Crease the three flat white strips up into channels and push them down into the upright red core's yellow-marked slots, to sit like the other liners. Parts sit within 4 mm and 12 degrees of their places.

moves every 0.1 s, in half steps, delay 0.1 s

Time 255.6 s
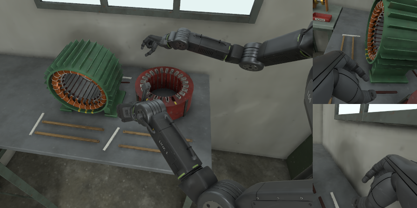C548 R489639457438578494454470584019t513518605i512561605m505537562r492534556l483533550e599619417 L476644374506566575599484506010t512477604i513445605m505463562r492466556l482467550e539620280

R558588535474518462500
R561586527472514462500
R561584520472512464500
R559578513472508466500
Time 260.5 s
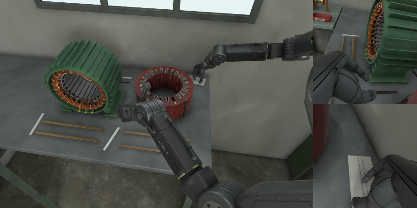C548 R558682454494596474449519584019t513517605i512561605m505537562r492534556l483533550e642614422 L476644374506566575599484506010t512477604i513445605m505463562r492466556l482467550e539620280

R535504488
R523498489i499500500
R512488493
R506468494i500499500
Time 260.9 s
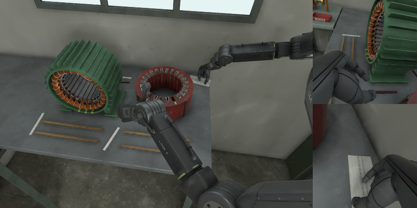C548 R564682452494596474449520584019t513517605i512561605m505537562r492534556l483533550e648611422 L476644374506566575599484506010t512477604i513445605m505463562r492466556l482467550e539620280

R502448496
R502438496
R502438496
R502456496
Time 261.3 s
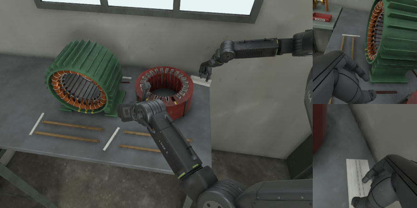C548 R564675452495596474450520584018t513517605i512561605m505537562r492534556l483533550e649608423 L476644374506566575599484506010t512477604i513445605m505463562r492466556l482467550e539620280

hold
R500490498
hold
hold
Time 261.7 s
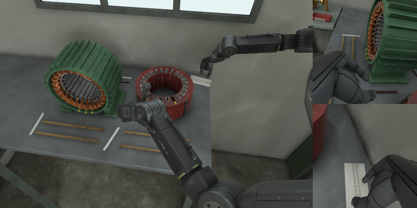C548 R564670452495596474450520584018t513517605i512561605m505537562r492534556l483533550e651606425 L476644374506566575599484506010t512477604i513445605m505463562r492466556l482467550e539620280

hold
hold
R502498500
hold
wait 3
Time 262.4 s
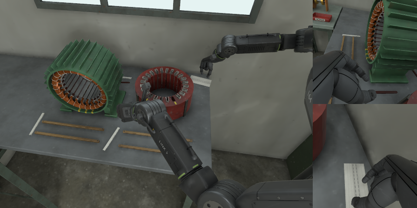C548 R564670452495596473450520584018t513517605i512561605m505537562r492534556l483533550e650606425 L476644374506566575599484506010t512477604i513445605m505463562r492466556l482467550e539620280

R512498495504506504500t500495500i501505500e512498495
R524496493506512508500t500490500i501511500
R541494492509522517500t500487500i500514500
R548490495511528521500
R552490497511534523500
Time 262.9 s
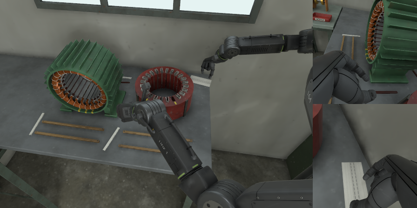C548 R567670452490597476453516587031t513510605i513570605m505537562r492534556l483533550e654606422 L476644374506566575599484506010t512477604i513445605m505463562r492466556l482467550e539620280

R550490499513538525500
R542492500513542523500
R534494504511544523500
R520496505509544521500
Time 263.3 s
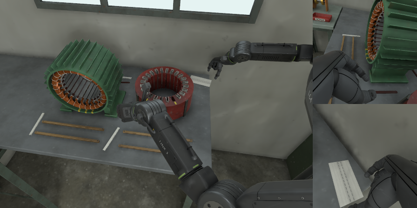C548 R574668452473595486471506595039t513504605i512575605m505537562r492534556l483533550e664612410 L476644374506566575599484506010t512477604i513445605m505463562r492466556l482467550e539620280

R508498506509544519500
R494500508507546516500
R481504509505546516500e451562447
R467506508503548514500
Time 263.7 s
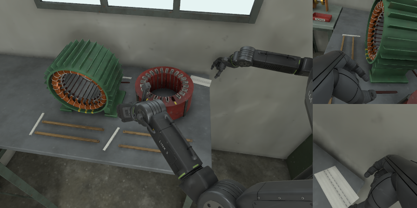C548 R576668454461592499495499600039t513504605i512575605m505537562r492534556l483533550e663622397 L476644374506566575599484506010t512477604i513445605m505463562r492466556l482467550e539620280

R457510508501548512500
R450510505501544510500
R446510503500540508500
R452508501500532506500
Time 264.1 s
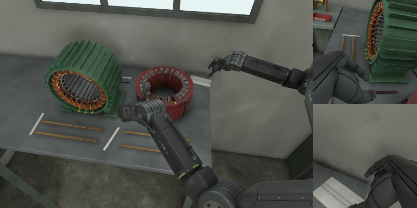C548 R569670456455588512524499597039t513504605i512575605m505537562r492534556l483533550e647634389 L476644374506566575599484506010t512477604i513445605m505463562r492466556l482467550e539620280

R460508498500526504500
R474504497
hold
hold
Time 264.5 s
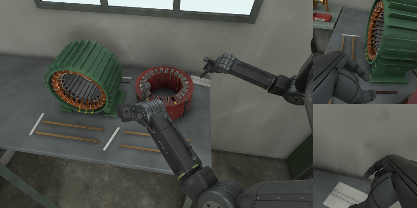C548 R562671456455587518538500593039t513504605i512575605m505537562r492534556l483533550e638637387 L476644374506566575599484506010t512477604i513445605m505463562r492466556l482467550e539620280

hold
R502498498
hold
R502510498
R502532498e500500500
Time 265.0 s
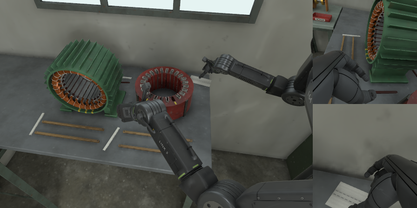C548 R562671456455587518538500593039t513504605i512575605m505537562r492534556l483533550e638637387 L476644374506566575599484506010t512477604i513445605m505463562r492466556l482467550e539620280

R502550496
R502554496
R502546496
R502536498
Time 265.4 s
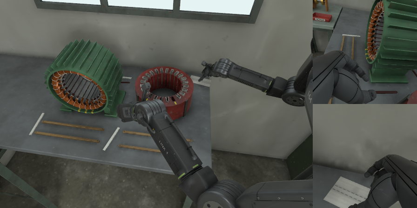C548 R562678456455587518538500593039t513504605i512575605m505537562r492534556l483533550e638637386 L476644374506566575599484506010t512477604i513445605m505463562r492466556l482467550e539620280

R502524498
R502516498
hold
R500504498
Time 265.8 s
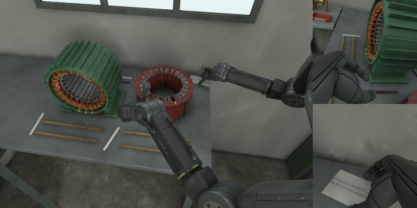C548 R562683456455587518538500593039t513504605i512575605m505537562r492534556l483533550e637638385 L476644374506566575599484506010t512477604i513445605m505463562r492466556l482467550e539620280

hold
R500502498
Rt499504500i500495500
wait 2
Rt499504500i500495500
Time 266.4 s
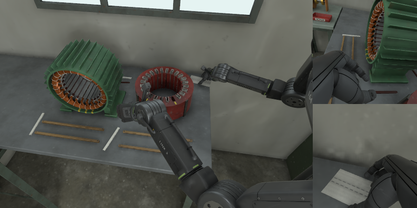C548 R562683456455587518538500593038t514504605i513573605m505537562r492534556l483533550e637638385 L476644374506566575599484506010t512477604i513445605m505463562r492466556l482467550e539620280

Ri500495500
Rt499504500i500495500
Rt499504500i500495500
Rt499504500i500495500
Rt499504500
Rt499505500i500495500
Ri499495500
Rt498505500
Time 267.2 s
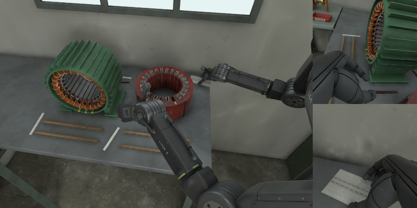C548 R562683456455587519538500593031t514508605i513567605m505537562r492534556l483533550e637638385 L476644374506566575599484506010t512477604i513445605m505463562r492466556l482467550e539620280

Rt498505500i499495500
hold
Rt499504500i500495500
Rt499503500i500496500
Rt499505499i500495499m500500498r500500498l500500499
Rm500500497l500500498
Rr500500497
Rm500500497l500500498
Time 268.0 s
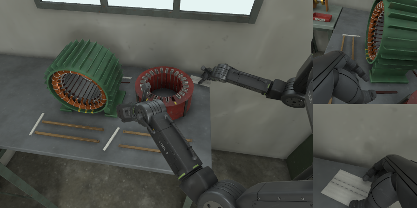C548 R562683456455587519538499593027t514511604i513565605m505537560r492534554l482533549e637638385 L476644374506566575599484506010t512477604i513445605m505463562r492466556l482467550e539620280

hold
Rr500501498l500501499
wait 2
R502498498 L500498494508500502500
R502490498 L501500488516498503500
R502478498 L501500474526496505500
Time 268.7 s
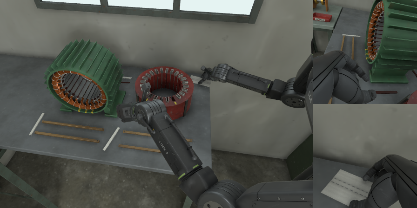C548 R562683456455587519538500593027t514511604i513565605m505537558r492535551l482534547e637638385 L476643374506565575599485506010t512477604i513445605m505463562r492466556l482467550e539620280

R502462498 L502498462534496506500
R502446498 L501498446540496508500
R500434498500498500500e509492517 L500498436542496508500
R498430498498490504500e519488525 L500498432543494510500
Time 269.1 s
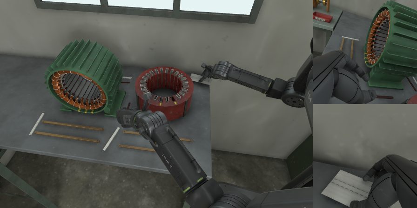C548 R562677456455587518538500593027t513511604i512565605m505537558r492535551l482534547e638637386 L476643368502550587599487506010t513477604i513445605m505463562r492466556l482467550e545627270

R492428498496480506500e528482536 L500496430545494511500
R484424497491468510500 L500496428545494511500
R474416495491458514500 L500496428546496509500
R467412490489454515500 L498496426546496509500
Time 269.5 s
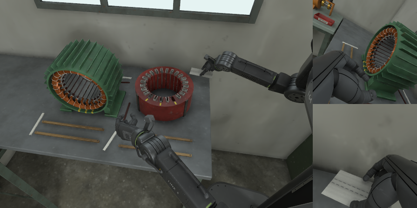C548 R561667456452587513529503596027t513511604i512565605m505537558r492535551l482534547e642635390 L475642359497530595599491506010t513477604i513445605m505463562r492466556l482467550e550630262

R459410488489452515500 L498498426546496509500
R453412483489452513500e514460569 L498498428545494511500
R449414481491452514500e506458570 L498498430545494511500
R445416477491452516500 L498498432545494511500
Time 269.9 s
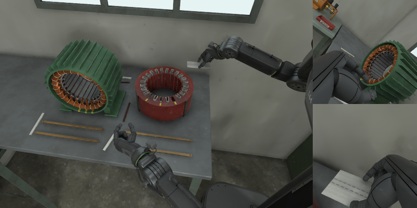C548 R554653454444583494503510599027t513511604i512565605m505537558r492535551l482534547e645630400 L475641347494505600600495507010t513477604i513445605m505463562r492466556l482467551e552630252

R443420473489452515500 L500498436546496509500
R440422465489452515500 L501498444542496508500
R436424458489452515500 L501498454538496508500
R433426452489452515500 L502500468532496508500
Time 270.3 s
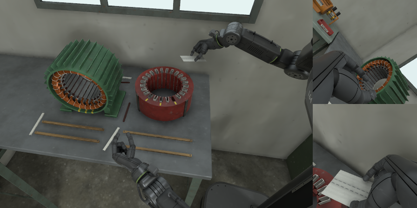C548 R545640449442577474476514596027t513511604i512565605m505537558r492535551l482534547e644623411 L474640337491480598600498509010t513477604i513445605m505463562r492466556l482467551e553629248

R429430446489452515500 L501500482524498505500
R425432440489452515500 L503500490
R424436432489452515500 L502498494508500502500
R422440423489452515500 L502498496
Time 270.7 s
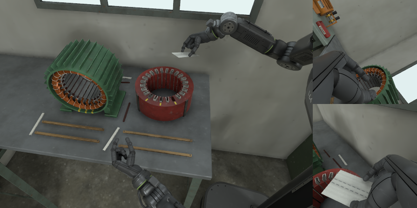C548 R532627439447570452447517583027t513511604i512565605m505537558r492535551l482534547e635618421 L474640333491465593599500510010t513477604i513445605m505463562r492466556l482467551e553630249

R421442417489452515500 L502498498502500500500
R417446411489452515500
R415450405489452515500
R414456399489452515500
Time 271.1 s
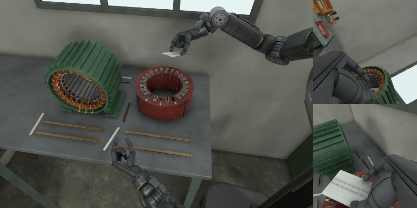C548 R519618425457563435426516565027t513511604i512565605m505537558r492535551l482534547e622616424 L474639333491464593599500510010t513477604i513445605m505463562r492466556l482467551e553630250

R412462395489454515500
R410468389489454515500
R410474385489452515500
R413484383489452515500
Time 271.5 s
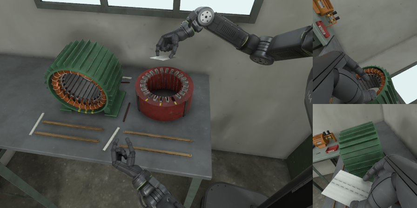C548 R507612410470556423412514545027t513511604i512565605m505537558r492535551l482534547e609617423 L474639333490464593599500510010t513477604i513445605m505463562r492466556l482467551e553630250

R415494383489452515500
R418510387489454515500
R424526391489454515500e397490442
R435546408491458514500e413486451
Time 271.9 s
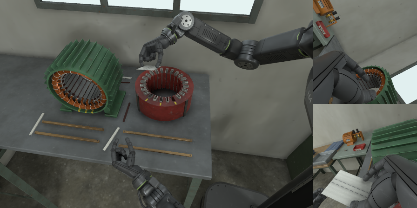C548 R494611392488549414402508519027t513511604i512565605m505537558r492535551l482534547e591617415 L474639333490464593599500510010t513477604i513445605m505463562r492466556l482467551e553630249

R448558427493462512500e425484454 L502498498
R467564452493470510500
R482558469496478508500
R493540484
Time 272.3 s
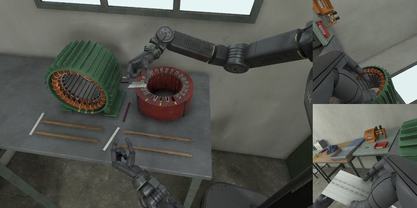C548 R485619379505544410400502496027t513511604i512565605m505537558r492535551l482534547e578615408 L474639333490464593599500510010t513477604i513445605m505463562r492466556l482467551e553630249

hold
hold
R502502498
hold
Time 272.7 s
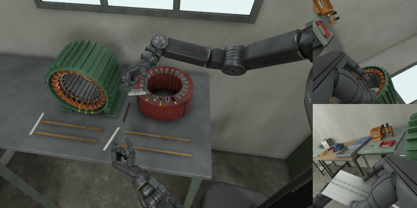C548 R484624377509543410400499490027t513511604i512565605m505537558r492535551l482534547e576615405 L474639333491464593599500510010t513477604i513445605m505463562r492466556l482467551e553630249

hold
hold
hold
R502498500
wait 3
R504498500 B499500500
B492497500
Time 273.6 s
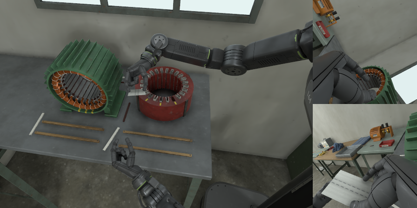C548 R483624377508544410400500490027t513511604i512565605m505537558r492535551l482534547e576615405 L474639333491464593599500510010t513477604i513445605m505463562r492466556l482467551e553630249

B478491500
B463484500
B453480499
R516492503 B450479499
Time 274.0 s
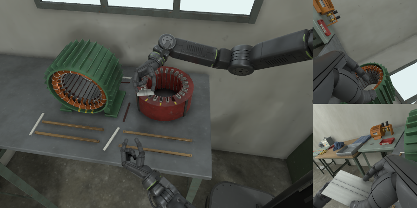C548 R494625378509544410400500490027t513511604i512565605m505537558r492535551l482534547e585615406 L485640333490464593599500510010t513477604i513445605m505463562r492466556l482467551e562630250

B454481500
B465486500
B480492500
hold
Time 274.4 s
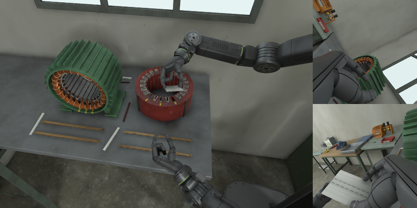C548 R516624381508543410400499491027t513511604i512565605m505537558r492535551l482534547e605615408 L506639336491464593599501510010t513477604i513445605m505463562r492466556l482467551e582630253

hold
hold
hold
hold
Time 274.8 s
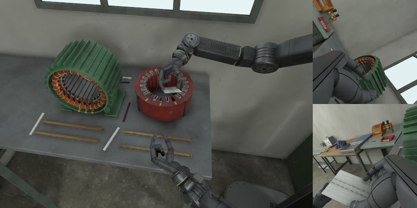C548 R514625381509543410400500491027t513511604i512565605m505537558r492535551l482534547e607614408 L504640336490464593599500510010t513477604i513445605m505463562r492466556l482467551e583630253

hold
hold
hold
R500514498 L505504516
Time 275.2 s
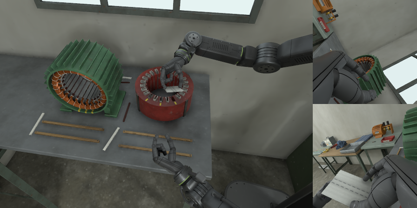C548 R515624381508544410400500491027t513511604i512565605m505537558r492535551l482534547e607615408 L506639336491464593599500510010t513477604i513445605m505463562r492466556l482467551e584630253

R502530498 L514506537
R504552500 L526512564
R502568500 L531516584
R502576500 L534520600
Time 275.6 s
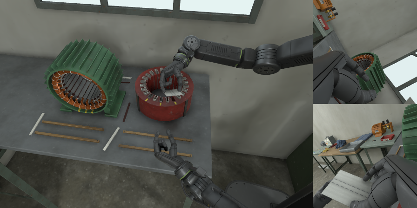C548 R515630381508543410400500490027t513511604i512565605m505537558r492535551l482534547e607615407 L508641342491464593600500510010t513477604i513445605m505463562r492466556l482467551e584631256

R500574500 L536522608
R502562498 L534522602
R502546498 L533518592
R502528498 L528514576
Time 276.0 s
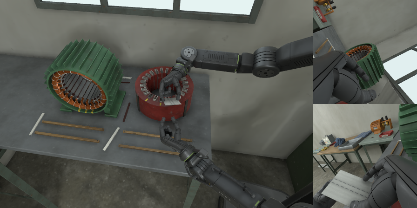C548 R515642381508543410400500491027t513511604i512565605m505537558r492535551l482534547e605616403 L513645361491464593599500510010t513477604i513445605m505463562r492466556l482467551e586633274

L523510557
L514506535
hold
hold
